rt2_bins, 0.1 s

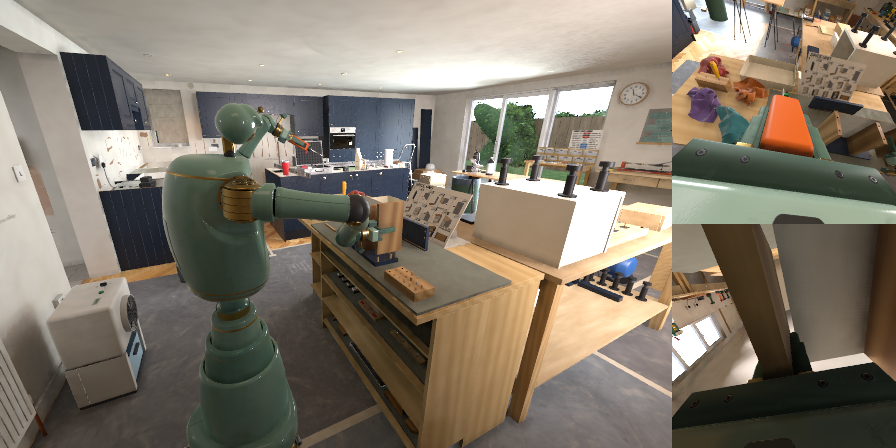R 650 -112 1032, 100 -4 0, 4 100 0, 18. L 467 491 1358, 87 0 -49, -2 -100 -2, 42. Base. Camera -32 -1019 1431, 40 86 -32, 90 -43 -1

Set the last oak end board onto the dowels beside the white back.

0 128 128 127 128 128 128 255 128 128 128 128 128 128 181 128 128 128
